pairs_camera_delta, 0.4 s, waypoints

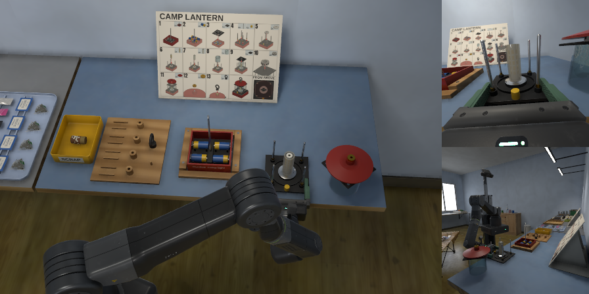R 202 107 1497, 9 -80 60, 100 6 -7, 105. Camera 2067, -3 -60 -80

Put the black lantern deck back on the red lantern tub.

position x=-8 y=-93 z=-119 rotation rx=+0.2 ry=+0.0 rz=-0.1 grip=-9
